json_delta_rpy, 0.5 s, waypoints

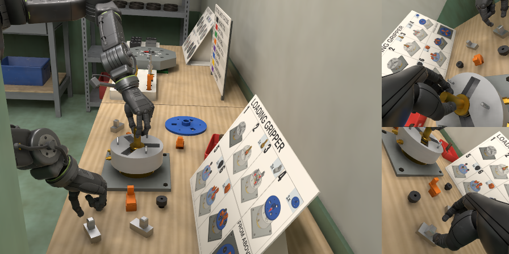R 407 -254 930, 0 0 -100, 88 47 0, 15, tips 13 20 104, 13 59 105, 5 36 62, -9 34 55, -18 33 50. L 493 6 989, 5 0 -100, -64 77 -3, 11, tips 14 -27 104, 21 -51 105, 5 -50 104, -8 -36 47, -18 -35 43. Base. Camera 538 -916 1447, 10 90 -43, 99 -7 7

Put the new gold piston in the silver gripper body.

{"right": {"position": {"x": 0.1, "y": 0.1, "z": 0.1}, "thumb": {"thumb_x": 0.1, "thumb_y": -0.1, "thumb_z": 0.0}, "index": {"index_x": -0.2, "index_y": -0.3, "index_z": 0.0}, "middle": {"middle_x": -0.1, "middle_y": 0.2, "middle_z": 0.3}, "ring": {"ring_x": 0.0, "ring_y": 0.0, "ring_z": -0.1}, "little": {"little_x": 0.3, "little_y": 0.0, "little_z": 0.2}}, "left": {"position": {"x": 0.1, "y": -1.1, "z": -19.2}, "rotation": {"roll": -0.1, "pitch": 0.0, "yaw": 0.0}, "grip": 0.00, "thumb": {"thumb_x": 0.5, "thumb_y": -3.0, "thumb_z": -1.0}, "index": {"index_x": -1.1, "index_y": 1.4, "index_z": -1.0}, "middle": {"middle_x": 0.0, "middle_y": 1.5, "middle_z": -1.0}, "ring": {"ring_x": -0.1, "ring_y": 0.3, "ring_z": 0.1}, "little": {"little_x": 0.3, "little_y": 0.0, "little_z": 0.0}}, "base": {"forward": 0.1, "left": 0.0, "turn_left": 0.0}}
